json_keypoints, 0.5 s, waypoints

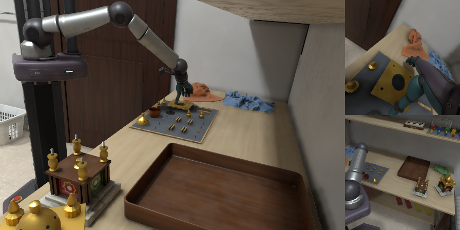R 208 648 51, -1 1 -100, -61 79 1, 96, tips 15 -30 112, 21 123 113, 4 124 114, -12 125 110, -29 120 90. Camera 1263 -113 472, -77 52 -37, 53 84 8
{"arm": {"points": [208.5, 647.5, 171.3, 243.2, 602.5, 50.8, 172.0, 694.1, 51.9], "thumb": [15.2, -29.7, 112.5], "index": [20.8, 123.3, 112.8], "middle": [4.1, 124.0, 113.7], "ring": [-12.2, 124.5, 109.8], "little": [-29.0, 119.9, 89.5]}}

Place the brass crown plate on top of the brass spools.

{"arm": {"points": [207.8, 646.7, 136.1, 243.5, 602.7, 15.5, 171.5, 693.6, 16.8], "thumb": [15.3, -30.0, 112.3], "index": [20.8, 123.5, 112.7], "middle": [4.1, 124.1, 113.7], "ring": [-12.4, 125.3, 109.4], "little": [-28.9, 120.6, 88.9]}}
